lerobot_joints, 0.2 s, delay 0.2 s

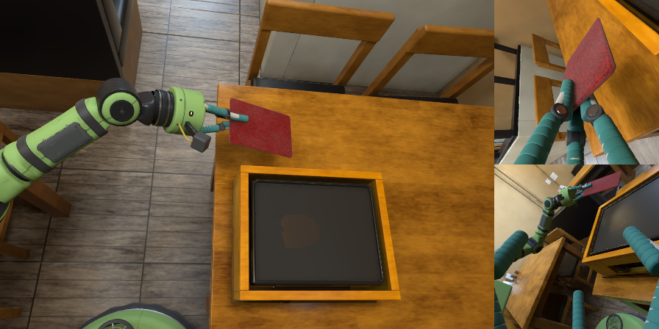R joints 23 36 5 94 -64 82 -43, 495 -191 256, 22 97 -7, 93 -23 -29, 102. L joints 30 47 -18 89 86 -45 111, 642 265 178, 74 -56 -37, -67 -54 -51, 8. Torso joints 666. Camera 356 87 773, 36 16 -92, 70 -70 15
{"right_j1.pos": 22.5, "right_j2.pos": 35.6, "right_j3.pos": 4.6, "right_j4.pos": 94.3, "right_j5.pos": -63.9, "right_j6.pos": 82.0, "right_j7.pos": -43.1, "right_grip.pos": 100, "left_j1.pos": 30.4, "left_j2.pos": 46.8, "left_j3.pos": -17.9, "left_j4.pos": 88.8, "left_j5.pos": 85.9, "left_j6.pos": -45.4, "left_j7.pos": 111.3, "left_grip.pos": 7, "t1.pos": 666.2}

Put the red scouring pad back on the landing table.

{"right_j1.pos": 22.5, "right_j2.pos": 35.6, "right_j3.pos": 4.6, "right_j4.pos": 94.4, "right_j5.pos": -63.9, "right_j6.pos": 82.0, "right_j7.pos": -43.1, "right_grip.pos": 100, "left_j1.pos": 32.5, "left_j2.pos": 40.8, "left_j3.pos": -19.4, "left_j4.pos": 74.9, "left_j5.pos": 89.5, "left_j6.pos": -46.9, "left_j7.pos": 96.8, "left_grip.pos": 4, "t1.pos": 666.1}
